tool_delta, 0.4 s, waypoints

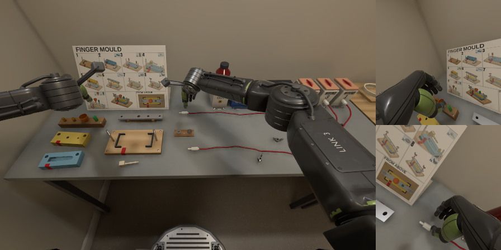R -12 501 558, -8 100 -1, -6 1 100, 24, tips 15 27 124, 21 66 126, 4 67 125, -12 67 121, -27 69 109. L -363 354 434, -8 89 46, 75 36 -56, 25, tips 15 -27 124, 21 -66 125, 4 -67 125, -12 -67 121, -27 -69 109. Base. Head 0 50. Camera 574, 0 77 64, 100 0 0

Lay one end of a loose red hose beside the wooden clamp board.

R495499554500500502499t500500500i500500500m500501500r500500500l500500500 L500500500500500500501t500501500i500500500m500500500r500500500l500500500 B500500500
